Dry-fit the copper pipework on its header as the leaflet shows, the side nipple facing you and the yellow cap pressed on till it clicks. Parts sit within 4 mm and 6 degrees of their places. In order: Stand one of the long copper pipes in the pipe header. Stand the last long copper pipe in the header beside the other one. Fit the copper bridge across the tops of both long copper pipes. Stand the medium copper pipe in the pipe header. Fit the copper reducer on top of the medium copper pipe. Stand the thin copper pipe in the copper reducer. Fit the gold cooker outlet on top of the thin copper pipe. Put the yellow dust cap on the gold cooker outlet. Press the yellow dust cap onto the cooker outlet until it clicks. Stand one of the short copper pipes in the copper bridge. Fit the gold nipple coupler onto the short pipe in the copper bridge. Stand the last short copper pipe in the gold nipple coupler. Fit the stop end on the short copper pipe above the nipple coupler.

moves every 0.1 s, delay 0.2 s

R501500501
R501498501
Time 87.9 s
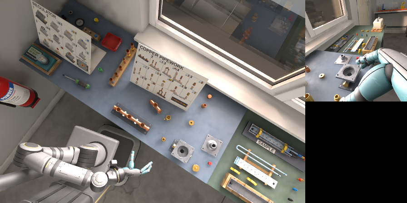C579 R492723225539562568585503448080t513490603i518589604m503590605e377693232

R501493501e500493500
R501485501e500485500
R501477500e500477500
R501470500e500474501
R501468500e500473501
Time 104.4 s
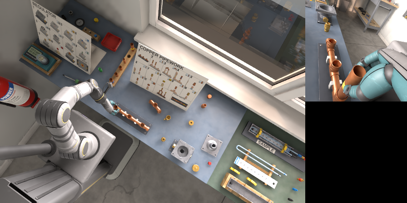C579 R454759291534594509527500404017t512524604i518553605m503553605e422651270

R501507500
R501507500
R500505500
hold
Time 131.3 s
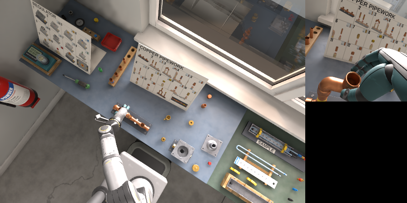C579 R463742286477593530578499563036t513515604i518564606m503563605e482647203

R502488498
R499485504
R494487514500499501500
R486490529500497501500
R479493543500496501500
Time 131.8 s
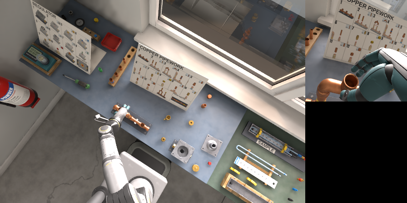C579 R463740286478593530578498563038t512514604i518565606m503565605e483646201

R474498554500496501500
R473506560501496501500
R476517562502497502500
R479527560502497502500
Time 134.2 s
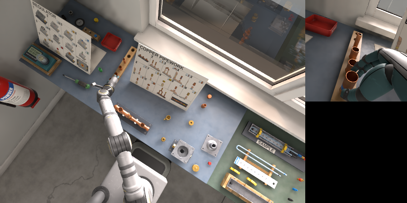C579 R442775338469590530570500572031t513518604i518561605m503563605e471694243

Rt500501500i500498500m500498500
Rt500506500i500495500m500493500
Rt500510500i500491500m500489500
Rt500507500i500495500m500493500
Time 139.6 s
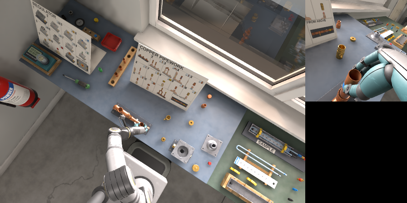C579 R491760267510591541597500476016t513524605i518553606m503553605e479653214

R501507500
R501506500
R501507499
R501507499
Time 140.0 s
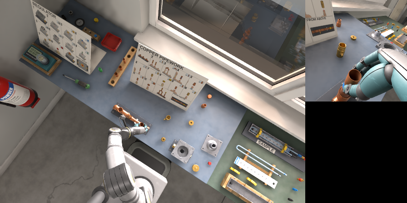C579 R491762267510591541597500476016t513524605i518553606m503553605e478654216

R501507500
R501505500
R501503500t500505499m500499500
hold
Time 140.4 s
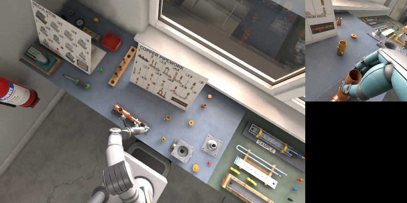C579 R491765267510591541597500476016t513524605i518553606m503553605e477655218

hold
Rt500504499i500497499
Rt500501500i500499500m500499500
Rt500499500i500501500m500501500
Rt500499500i500501500m500502500
Rt500498500i500502500m500503500
Rt500497500i500503500m500503500
Rt500495500i500507500m500505500
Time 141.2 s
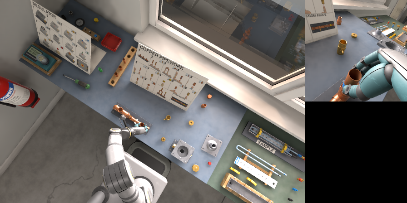C579 R491766267510591541597500476019t513523605i518555606m503555606e477655218

Rm500505500
hold
hold
hold
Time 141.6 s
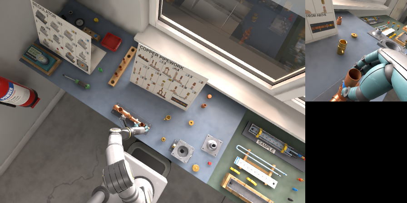C579 R491766267510591541597500476030t513518605i518561606m503561606e477655218

hold
R501498500i499500499m500501499
R501492498t500497499i499502499m500503499
R501483496500499500500t500497500m500503500
R506473495500498500500i500502500
R514466496500496500500
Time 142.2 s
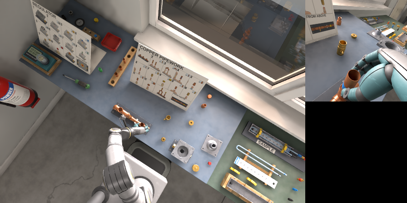C579 R491763267510591541597500476034t512516604i518563605m503563605e478654216

R530467500500495500500
R545474506500494500500
R557485511500495500500
R563494515500496499500
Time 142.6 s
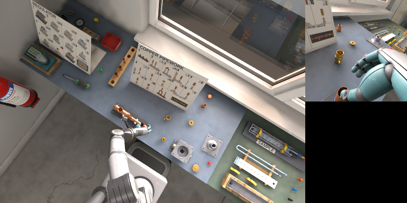C579 R498753266507591541598501481036t512515605i518564605m503564605e483648206

R566501517500496499500
R566505518
R566509519500497500500
R566511519
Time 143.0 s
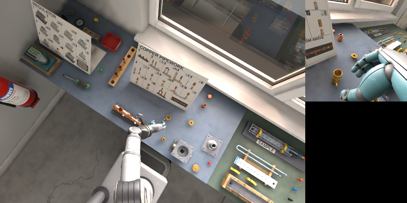C579 R516752271506591541599500486036t512515605i518564605m503564605e487648206

R565514520500498500500
R565515520501498500500
R564517520501498500500
R564518521501498500500
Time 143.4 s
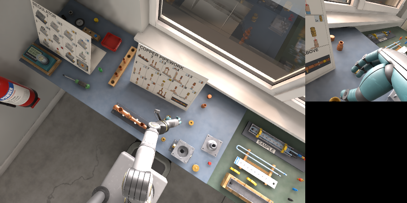C579 R540757278505591541599500488036t512515605i518564605m503564605e494652215

R563520522501497500500
R562521523e524533531
R561523523501497499500
R560523524501497499500
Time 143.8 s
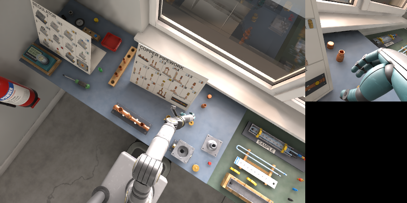C579 R558762284503591542600501491036t512515605i518564605m503564605e500658223

R557523523501497499500
R551521522502497500500
R541518518502497500500
R530513514
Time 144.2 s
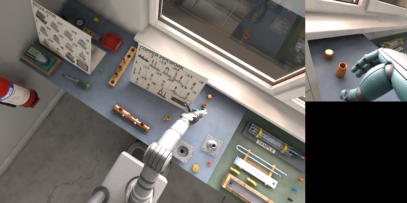C579 R577770291503591542600500494036t512515605i518564605m503564605e509671231

R518508509501498500500
hold
hold
hold
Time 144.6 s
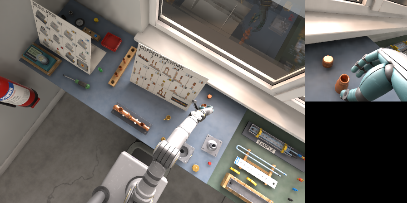C579 R587774295501590543600500497036t512515605i518564605m503564605e518679233

hold
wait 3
R499499501
hold
hold
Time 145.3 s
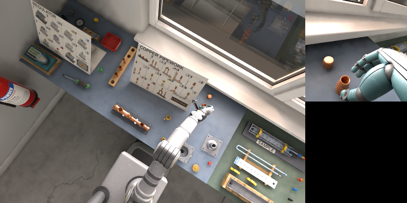C579 R587774295501590543600500497036t512515605i518564605m503564605e519680233

hold
hold
R504507502
R507514505t500503500i500498500m500497500
R507519507t501505500m500498500
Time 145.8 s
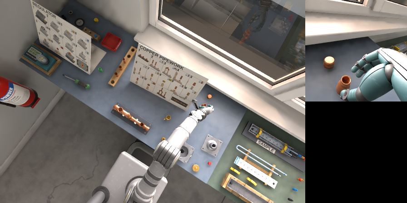C579 R587774296501590543600500497036t512515605i518564605m503564605e519680233

R506518507t501507499i500497500
R503512505t500502500i500499500m500499500
Rt500499500i500499500
hold
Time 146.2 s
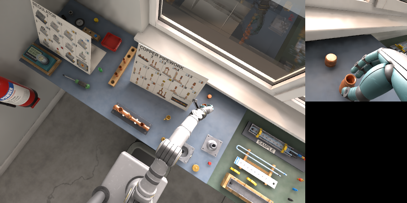C579 R589780298501590543600500497029t513520604i518561605m503562605e521685234

R501500500t500502500i500498500m500497500
Rt500509500i500492500m500492500
Rt500507500m500493500
Rt500505499i500497499m500498499
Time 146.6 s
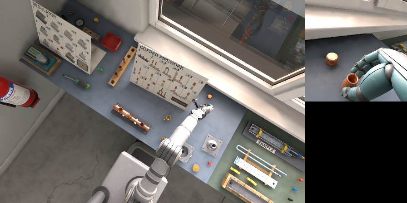C579 R589781298501590543600500497027t513520605i518560605m503560605e521687235

Rt500505498i500497499m500498499
Rt500506498i500497499m500498499
Rt500504499
hold
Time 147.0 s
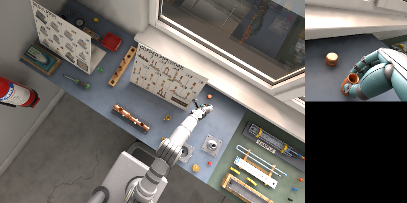C579 R589781298501590543600500497015t513526604i518555605m503555605e522687235

hold
R499495499500501500500
R496490497500502500500
R488484492500504500500
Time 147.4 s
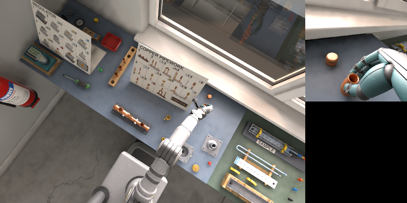C579 R589781298501590543600500497015t513526604i518554605m503554605e522687235

R478481485500505500500
R466475479500506500500
R458471474500508500500e461459492
R451468472499508500500
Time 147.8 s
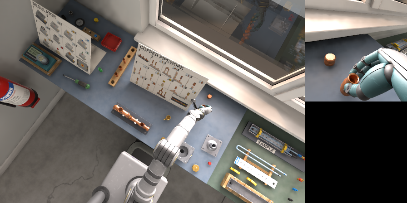C579 R583775295504590543600500492015t513526604i518554605m503554605e515679234

R447468472499508500500
R444469473499508500500
R442470475499508500500
R441471478499507501500
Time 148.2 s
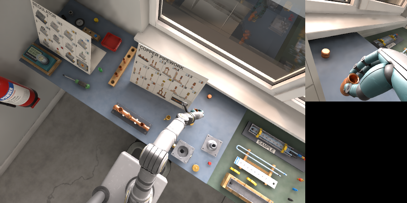C579 R569765287507590543599500484015t513526604i518554605m503554605e506668230

R440472479499506501500
R439475480499506501500
R437477481499506500500
R436481482499506500500
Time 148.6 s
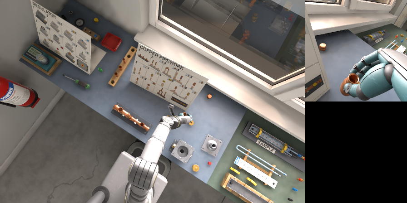C579 R550756280510590542597500476015t513526604i518554605m503554605e497656220

R435484482499506500500
R434488481500506500500
R434491481500506500500
R433494481500507500500
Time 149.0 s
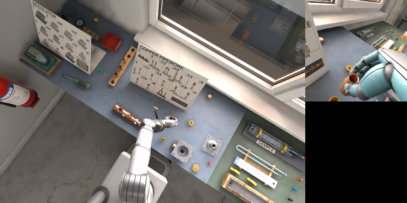C579 R529750274513590541595500470015t513526604i518554605m503554605e490650211

R434496481500507500500
R437499482500507501500
R442501483500506501500
R453502486499505501500
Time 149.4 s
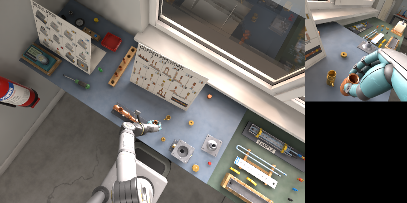C579 R505747268517590541592500462015t513526604i518554605m503554605e484648206

R465503490499505500500
R480502495
hold
hold
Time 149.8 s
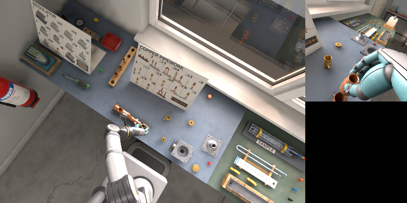C579 R492748264519590540590500457015t513526604i518554605m503554605e481649207

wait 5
R502499500
hold
hold
R501500501t501504499m500497499
R501500503498500501500
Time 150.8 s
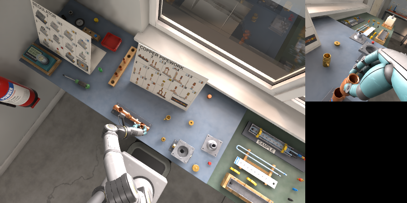C579 R491748264520590539590499456015t513526604i518554605m503554605e480649208

R501500505497500501500
R501500506496500501500
R501500506496500501500
R501501506496500501500
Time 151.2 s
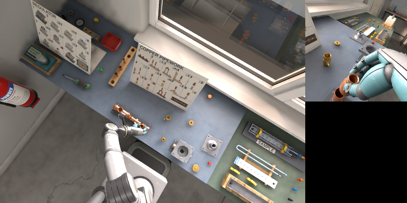C579 R491748265519591538590499456015t514526604i518554605m503553605e480650209

R501501506496500501500
R501502506497500501500
R501503504497500501500
R501505502
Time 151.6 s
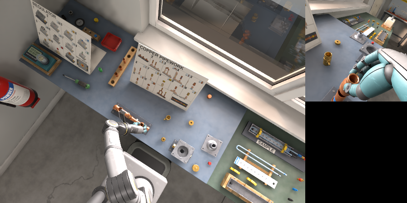C579 R491749267518592534590498456015t514526604i518554605m503553605e480651211

R501506501
R500506500
R501506500
R501507500
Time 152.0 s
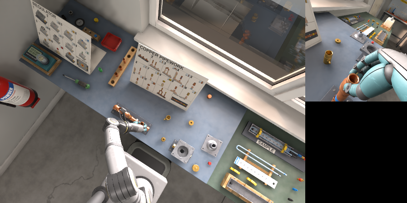C579 R491750268518593531590498456015t514526604i518554605m503553605e480652213

R501507500
R501507500
R501506500
R501506500t499504500
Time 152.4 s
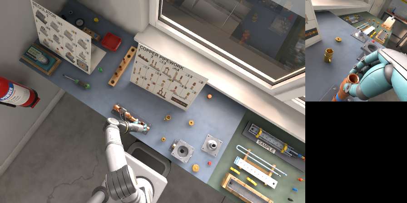C579 R491753268518593531590498456015t514526604i518554605m503553605e480653214

R501506500e494503503
R501507500e494503503
R501506500e496502503
hold
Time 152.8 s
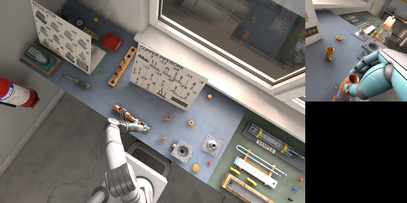C579 R491755268518593531590498456015t513526605i518554605m503553605e479654216

hold
R501499500
hold
hold
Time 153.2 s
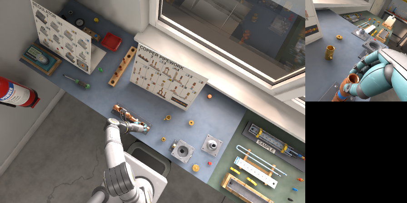C579 R491756268518593531590498456015t513526605i518554605m503553604e478654216

hold
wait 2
Rt500503499i500498500
Rt500501500i500499500m500499500
Rt500499500i500501500m500501500
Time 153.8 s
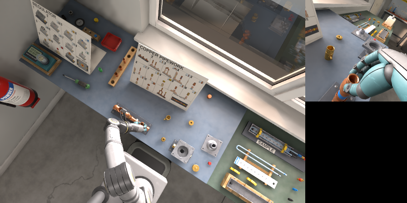C579 R491756268518593531590498456015t513526605i518554605m503553604e478654216

Rt500498500i500502500m500502500
Rt500498500i500503500m500503500
Rt500497500i500503500m500503500
Rt500494500i500505500m500505500
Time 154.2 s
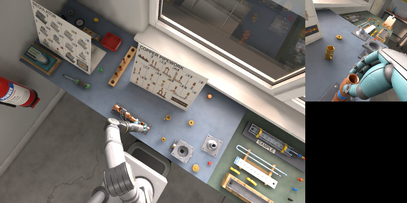C579 R491756268518593531590498456018t513524605i518555605m503555605e478654216

Ri500503500
hold
hold
R501498499t500498499i500502500m501502500
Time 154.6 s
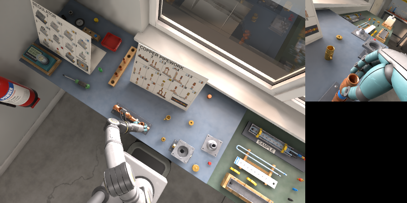C579 R491756268518593531590498456029t513518605i518560605m503560605e478654216

R500492498
R500488497500502500500t500499500m500501501
R502488496500506500500
R507489495501511500500
R517487490501516500500
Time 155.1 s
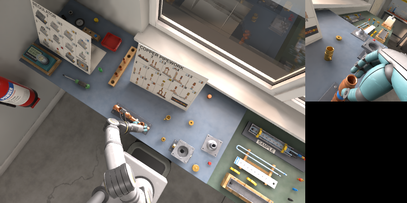C579 R490754267518593531590498456032t513517604i518562605m504562605e478653215

R526482485501520500500
R535477479500522500500
R540474476500524500500
R541475475500524500500
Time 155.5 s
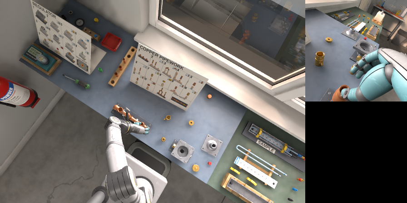C579 R495750264522593529582498442032t513517605i518562605m503562606e480652213

R539476475501524500500
R538479477501524499500
R539480477500525499500
R542480476500525499500
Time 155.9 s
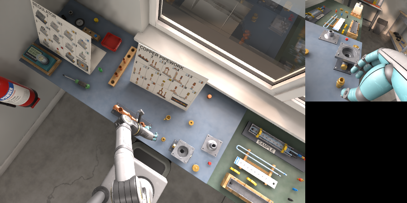C579 R507742256529593523564499423032t513517605i518562605m503562606e485648207

R545480475500524500500
R545481475501523499500
R542483478500521499500
R533487483500516499500
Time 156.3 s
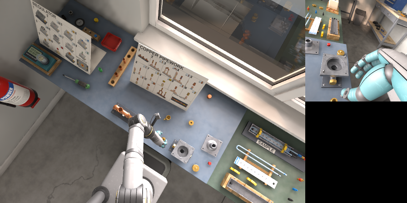C579 R521735248535593514540499408032t513517605i518562605m503562606e489646202

R522491489500511499500
R512495494500506500500
R505498497500503500500
hold
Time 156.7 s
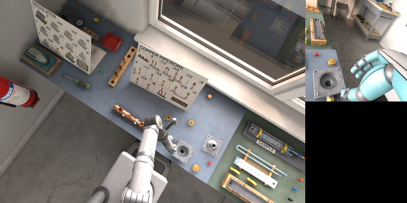C579 R532731242538592507520499402032t513517605i518562605m503562606e492646200

R501500500
hold
hold
B501503500
B502510500
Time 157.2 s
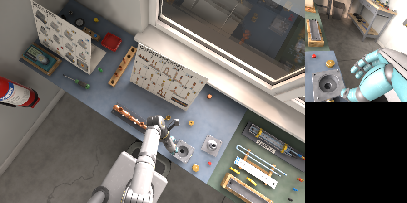C579 R533730241538592506518499402032t513517605i518562605m503562606e492646200

B503519500
B505528500
B506536500
B508543500
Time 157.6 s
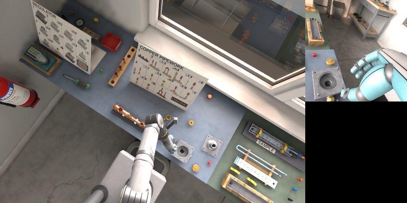C579 R531730243538592506518499402032t513517605i518562605m503562606e489646203

B509550500
B510557500
B510562500
B511565500
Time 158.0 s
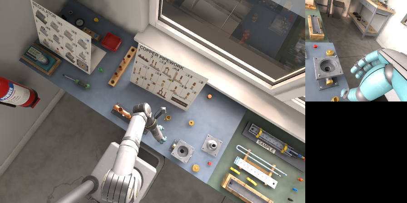C579 R517730256538592506518499402032t513517605i518562605m503562606e476646215

B512567500
B512568500
B512569500
B512568500
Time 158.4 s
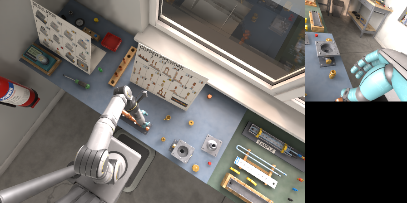C579 R496730275538592506518499402032t513517605i518562605m503562606e455646234

B512566500
B511562500
B510558500
B509552500
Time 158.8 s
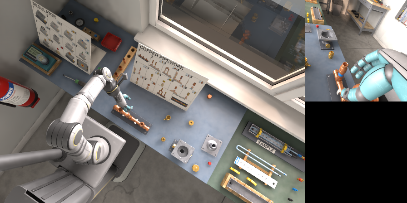C579 R474730295538592506518499402032t513517605i518562605m503562606e433646255

B508546500
B507538500
B506530500
B504522500
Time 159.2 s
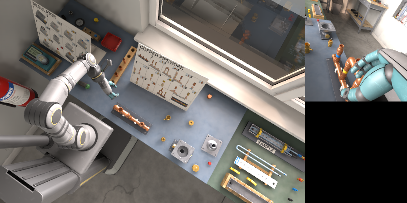C579 R456730311538592506518499402032t513517605i518562605m503562606e415646270

B502513500
B502506500
B507506500
B516512500
